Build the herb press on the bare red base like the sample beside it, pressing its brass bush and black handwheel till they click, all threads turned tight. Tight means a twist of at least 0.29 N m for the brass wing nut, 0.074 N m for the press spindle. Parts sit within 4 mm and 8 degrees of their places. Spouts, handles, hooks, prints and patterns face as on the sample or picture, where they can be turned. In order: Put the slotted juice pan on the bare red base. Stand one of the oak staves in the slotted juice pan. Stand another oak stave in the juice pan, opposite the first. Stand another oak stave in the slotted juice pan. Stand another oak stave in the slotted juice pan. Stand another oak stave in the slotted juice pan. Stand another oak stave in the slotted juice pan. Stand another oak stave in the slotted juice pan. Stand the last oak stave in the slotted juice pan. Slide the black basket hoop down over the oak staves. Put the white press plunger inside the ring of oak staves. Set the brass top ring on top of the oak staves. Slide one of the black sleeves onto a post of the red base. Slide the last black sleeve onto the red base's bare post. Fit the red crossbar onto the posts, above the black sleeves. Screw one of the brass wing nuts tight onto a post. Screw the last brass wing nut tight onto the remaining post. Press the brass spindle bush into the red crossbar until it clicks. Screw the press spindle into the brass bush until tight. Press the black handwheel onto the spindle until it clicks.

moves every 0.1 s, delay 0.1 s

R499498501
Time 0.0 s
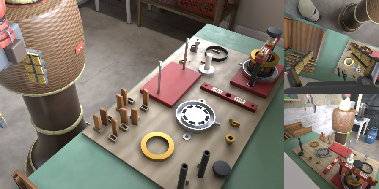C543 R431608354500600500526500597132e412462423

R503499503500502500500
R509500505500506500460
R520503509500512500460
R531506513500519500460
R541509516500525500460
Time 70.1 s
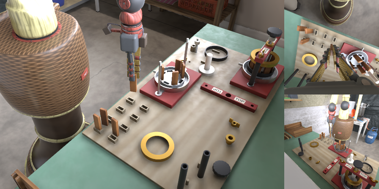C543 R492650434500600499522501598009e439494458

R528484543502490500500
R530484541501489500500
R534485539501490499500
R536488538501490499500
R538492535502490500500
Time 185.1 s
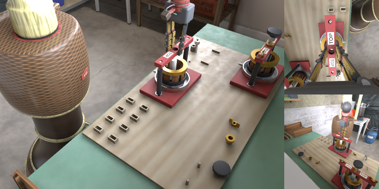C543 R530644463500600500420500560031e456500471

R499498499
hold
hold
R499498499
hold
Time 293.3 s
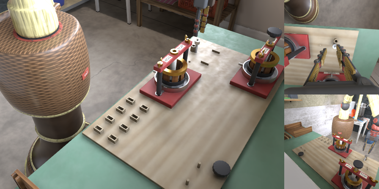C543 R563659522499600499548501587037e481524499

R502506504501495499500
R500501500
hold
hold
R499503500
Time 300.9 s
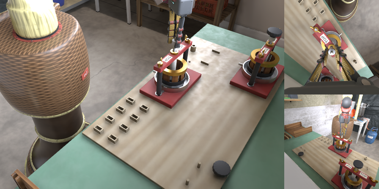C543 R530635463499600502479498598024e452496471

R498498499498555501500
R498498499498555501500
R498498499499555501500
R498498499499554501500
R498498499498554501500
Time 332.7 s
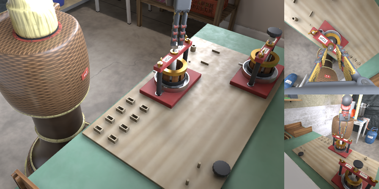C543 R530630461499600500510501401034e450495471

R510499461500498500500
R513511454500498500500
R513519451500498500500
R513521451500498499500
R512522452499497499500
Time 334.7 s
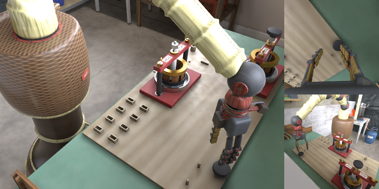C543 R558671364499600501526502403067e482550419

R504510487
R501505495
hold
hold
R500498501499500499500
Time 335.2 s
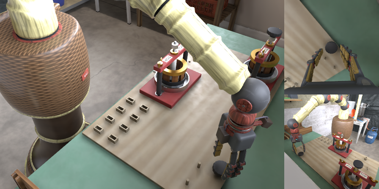C543 R560676359500600501526501404067e483560414

hold
R499498502
hold
R499498502
R499502501500499500500
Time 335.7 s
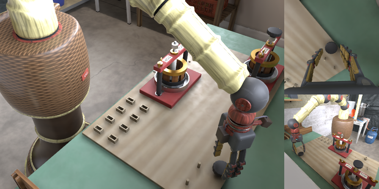C543 R560676359501600500526500404067e483559415

R500508501
R500515502
R500518502500500500475
R499513502
R499505501
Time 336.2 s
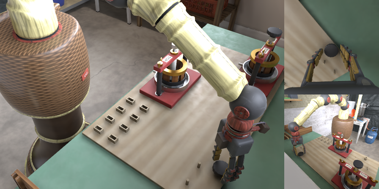C543 R561683359500600500527500404067e484564414

hold
R498498501
hold
hold
hold
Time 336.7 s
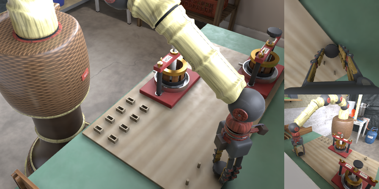C543 R560684359500600500527500404053e484565414

hold
hold
R499494502
R498489504
R496481511499499500500
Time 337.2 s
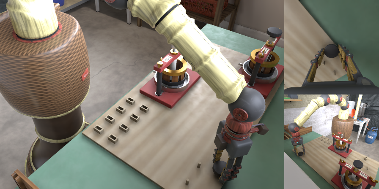C543 R560683359500600500527500404052e484565414

R493476521
R490471532500498500500
R488471540501497500500
R486472544
R485473545501498501500
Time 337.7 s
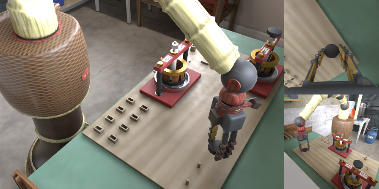C543 R556671373501600499531499405052e481547421

R486473546501497501500
R486473546501497501500
R486473546501497501500
R485473546
R485473546501498501500
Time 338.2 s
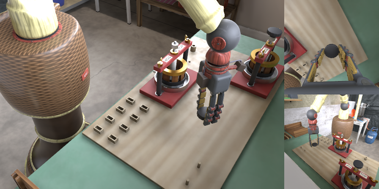C543 R549658397501600500535499406052e475526435

R486473546501497501500
R486473546501497501500
R486473545500497501500
R486473545
R486473545501498501500
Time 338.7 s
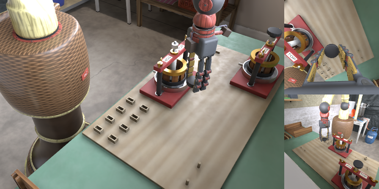C543 R542644420501600499539499408052e466510449

R485474545501497501500
R485473545501497501500
R485474545501497500500
R486475545501497500500
R486479545501497501500
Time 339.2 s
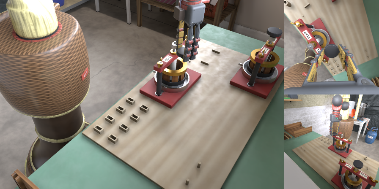C543 R534631444501600499544499410052e454498463

R487485542501498501500
R489493534501498501500
R492498524
R495501513
R498501505
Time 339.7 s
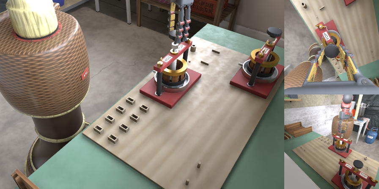C543 R529627463500600500547500412052e447493471

R499500501
hold
hold
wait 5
R499500499
R500502499
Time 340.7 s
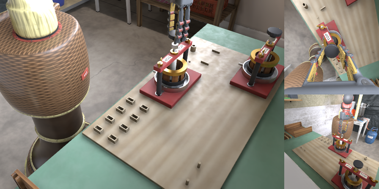C543 R529628463500600500547500412052e447493472

R500503499
R499504499
R498504499
R498504499
R498504499
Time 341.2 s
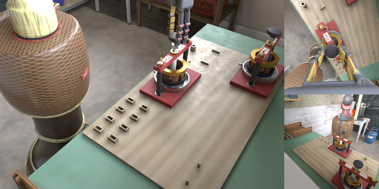C543 R529630463500600500547500412052e449494472

R498505500
R499503500
hold
R499498500
hold
hold
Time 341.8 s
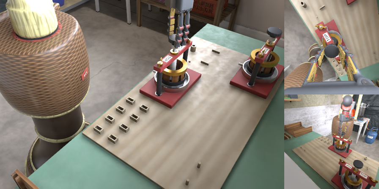C543 R529632463500600500547500412052e450495472

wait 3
R498501500
R498503500
R498506500
R498508500
hold
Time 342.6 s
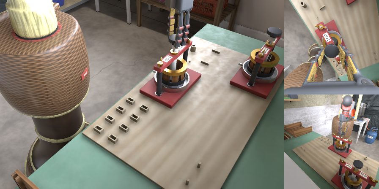C543 R529632463500600500547500412052e450495471

hold
R498510500
R498512500
R498514500
R498516500
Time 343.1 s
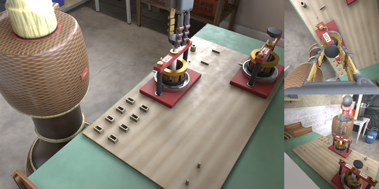C543 R529632463500600500547500412052e451495471

hold
hold
R498518500
R498520500
hold
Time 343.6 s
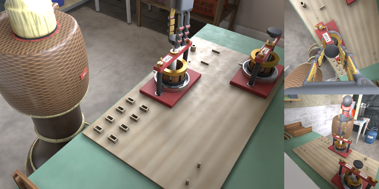C543 R529632463500600500547500412052e451496471

hold
R498513500
R498507500
R498502500
R498498500
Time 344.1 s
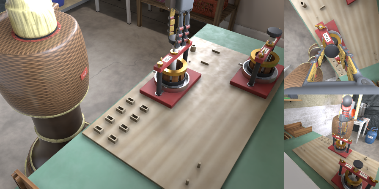C543 R529632463500600500547500412052e451496471

R498496500
R498494500
hold
hold
R499495500500500500512
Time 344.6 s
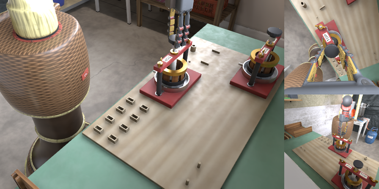C543 R529632463500600501547500412052e450495471

R499496500
hold
R499497500
hold
hold
hold
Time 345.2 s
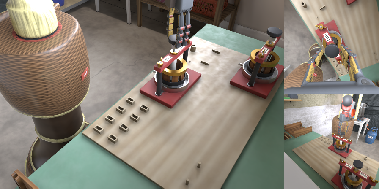C543 R529632463500600500547500412064e450495471

hold
hold
hold
R498494500500500500526
R498488500
R499480499
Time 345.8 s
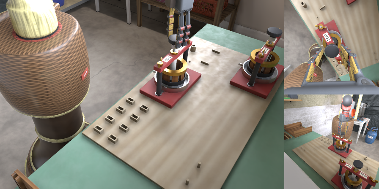C543 R529631463500600500547501412064e449495471

R497474499
R493470500
R487470501
R481472502
R478475502
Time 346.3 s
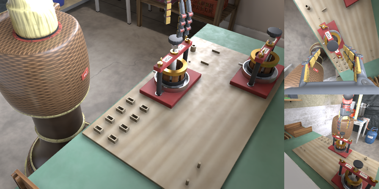C543 R527619463500600500547500412090e441489472

R482481501
R488488500
R494494500
hold
hold
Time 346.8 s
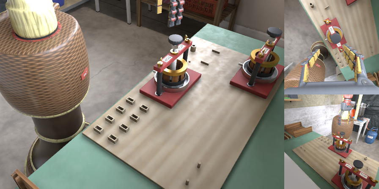C543 R519611464500600500547500412090e432485473

hold
R498498499
hold
hold
hold
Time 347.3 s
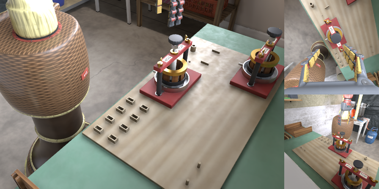C543 R519611464500600500547501412090e432485473

hold
hold
hold
hold
hold
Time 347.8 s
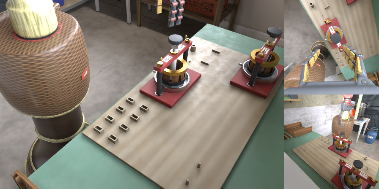C543 R519611464500600500547501412090e432485473

done
